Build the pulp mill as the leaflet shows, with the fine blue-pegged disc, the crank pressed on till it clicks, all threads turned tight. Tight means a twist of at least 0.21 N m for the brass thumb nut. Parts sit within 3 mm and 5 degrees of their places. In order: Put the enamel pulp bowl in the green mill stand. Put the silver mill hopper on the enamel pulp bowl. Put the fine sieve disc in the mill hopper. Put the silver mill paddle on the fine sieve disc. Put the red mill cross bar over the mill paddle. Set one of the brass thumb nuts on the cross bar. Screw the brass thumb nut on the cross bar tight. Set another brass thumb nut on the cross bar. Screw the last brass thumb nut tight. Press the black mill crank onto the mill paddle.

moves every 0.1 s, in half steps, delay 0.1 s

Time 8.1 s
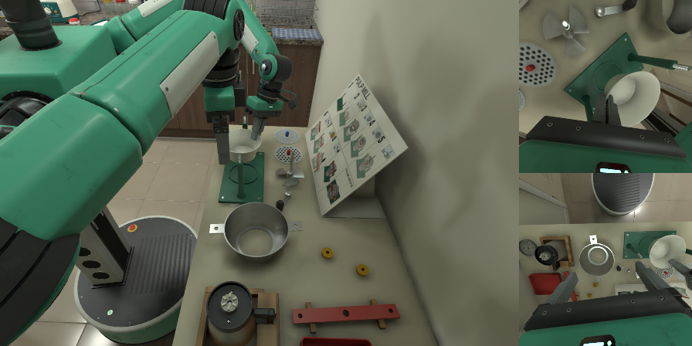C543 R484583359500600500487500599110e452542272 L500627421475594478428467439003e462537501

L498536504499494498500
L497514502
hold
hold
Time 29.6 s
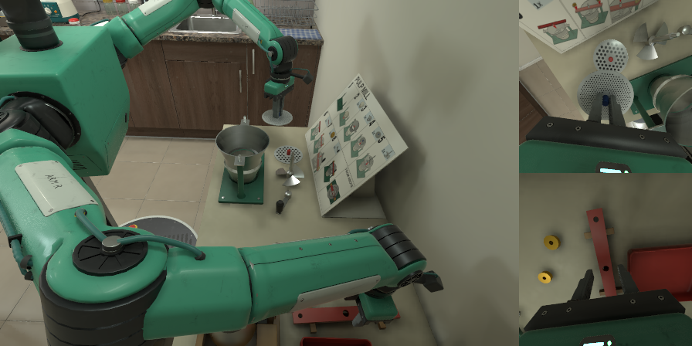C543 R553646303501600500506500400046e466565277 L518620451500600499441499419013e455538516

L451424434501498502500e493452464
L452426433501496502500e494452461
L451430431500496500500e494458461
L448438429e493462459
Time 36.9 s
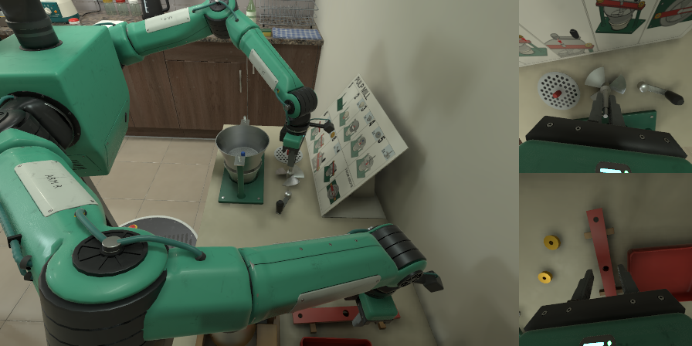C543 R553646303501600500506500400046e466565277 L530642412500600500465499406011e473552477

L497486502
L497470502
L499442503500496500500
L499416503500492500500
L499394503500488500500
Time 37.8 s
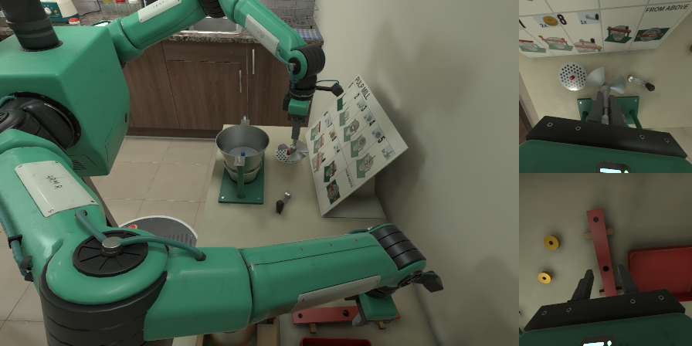C543 R553646303501600500506500400046e466565277 L530612412500600499476499403011e467536479

L475384502500478500500
L456392502500478500500
L433408503498478501500
L407446503498478501500
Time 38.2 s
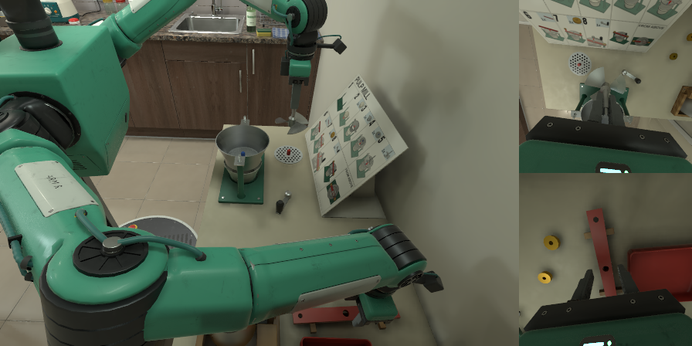C543 R553646303501600500506500400046e466565277 L525587412500600500492500400011e460523480

L391490503500478500500e455452534
L392534502500480500500e463466528
L404564502499480503500e478482521
L426588502499482503500
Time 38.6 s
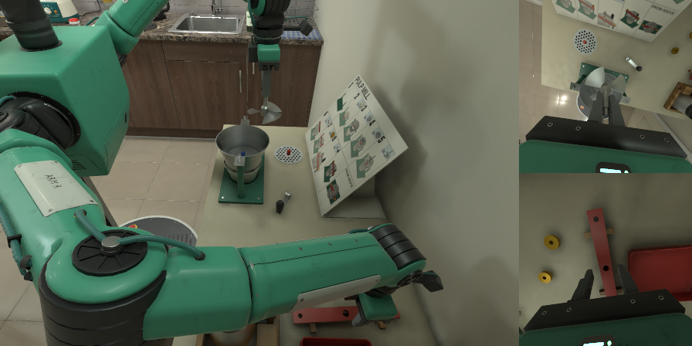C543 R553646303501600500506500400046e466565277 L503584412501600499508499400011e450512488

L447600503500484500500
L465596501500488500500
L479580501500490500500
L489556502
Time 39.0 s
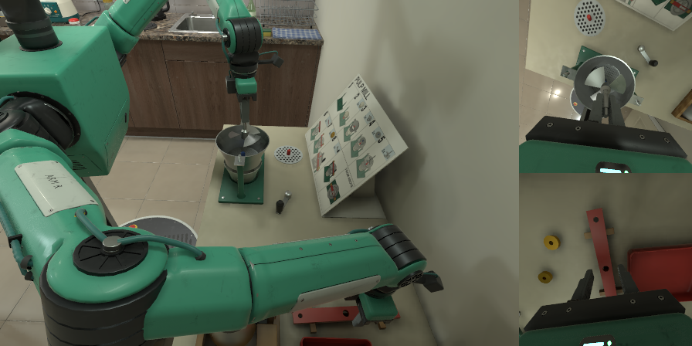C543 R553646303501600500506500400046e466565277 L492604412500600499520499402011e450513488

L495534503500498500500
L495514503
L497502502
hold
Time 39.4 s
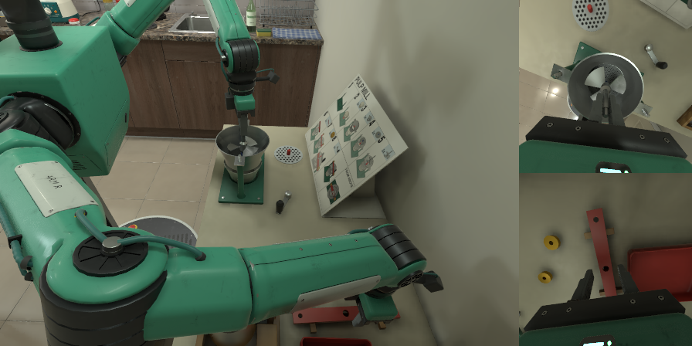C543 R553646303501600500506500400046e466565277 L491613412500600499523500403011e453515487

hold
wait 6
L497502502
L496504500
L496506500498498501500
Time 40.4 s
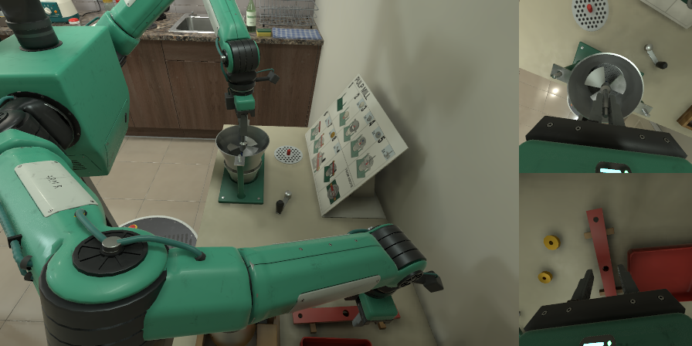C543 R553646303501600500506500400046e466565277 L491613412500600499523499403011e453515487

L496506500
L497506502
L497506502
L497508502
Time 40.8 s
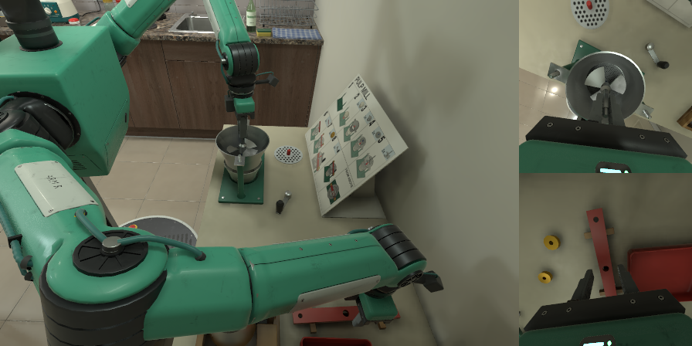C543 R553646303501600500506500400046e466565277 L490615412499600499523499403011e454516487

L497508502
L498506501
L498506501
L497508502
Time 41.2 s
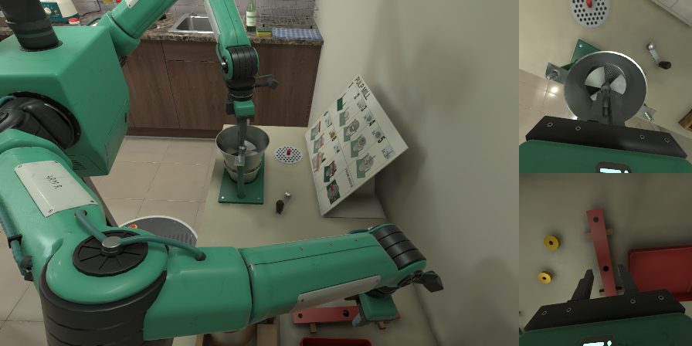C543 R553646303501600500506500400046e466565277 L490617412499600499523499403011e454517486

L497508502
L497508502
L498508501
L498508501
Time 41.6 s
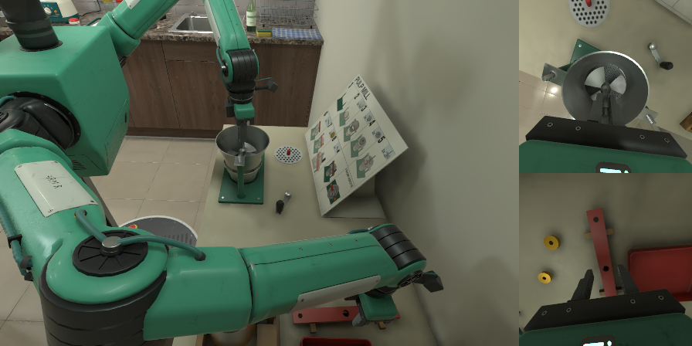C543 R553646303501600500506500400046e466565277 L490619412499600499524499403011e455518486

L497506502
L497502502
hold
hold
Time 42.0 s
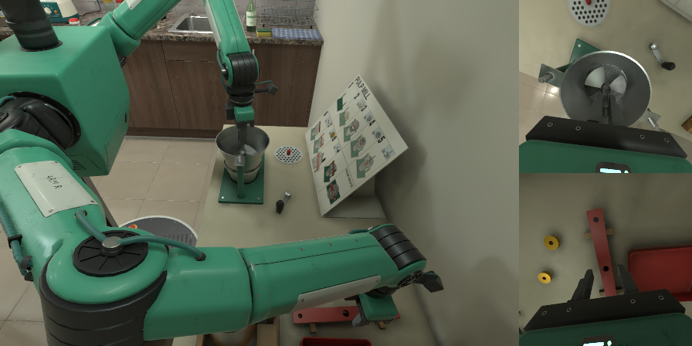C543 R553646303501600500506500400046e466565277 L490621412499600499524499403011e456518485

L498500501500500500517
hold
hold
L497498502
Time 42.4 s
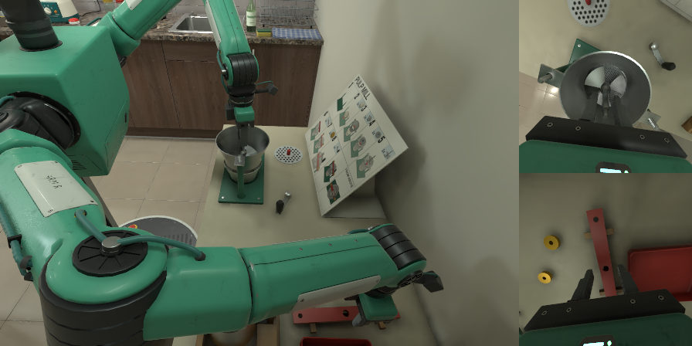C543 R553646303501600500506500400046e466565277 L490621412499600499524499403028e456519485

L497490502
L497478502
L498456501
L498428501
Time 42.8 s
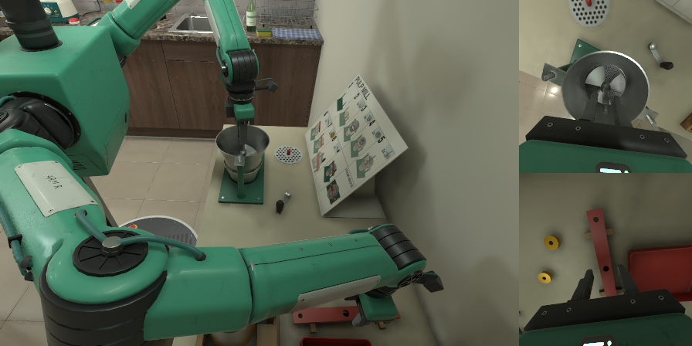C543 R553646303501600500506500400046e466565277 L490618412499600499523499403028e455518486

L494406509499500498532e466464517
L482394521
L467400538500500500500
L451418560
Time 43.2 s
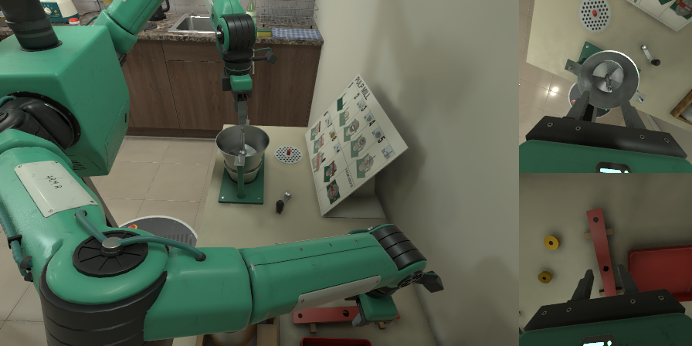C543 R553646303501600500506500400046e466565277 L488598415500600498523498403060e447510491

L436438579
L427456587
L424472589
L422482593e425502586
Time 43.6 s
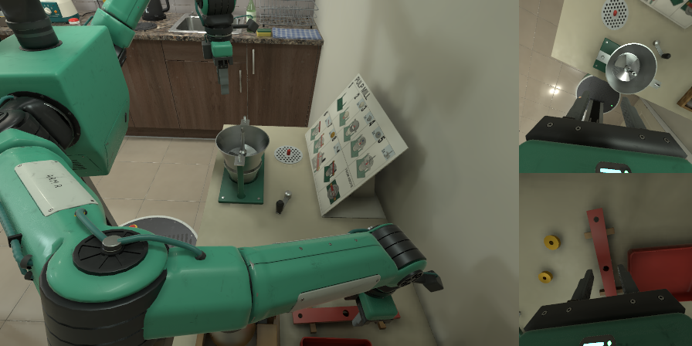C543 R553646303501600500506500400046e466565277 L474586431500600498523498403060e433504508

L422488593e421510588
L422492593e427532597
L423496592e437556602
L429496586e444570598
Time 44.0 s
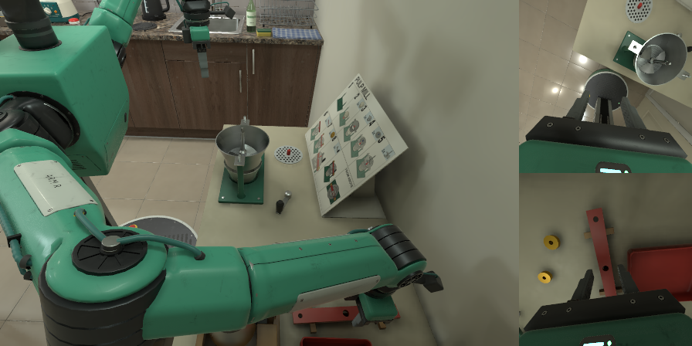C543 R553646302501600500506500400046e466565277 L458583451501600498523498403060e415507529

L443496570e458568579
L459498547e470548550
L477500527
L489498509501500502500
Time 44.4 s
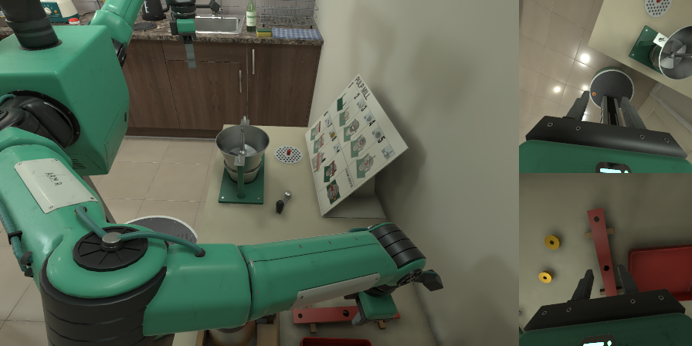C543 R553646303501600500506500400046e466565277 L448583464501600498523498403060e404520546

hold
hold
L498500501
hold
hold
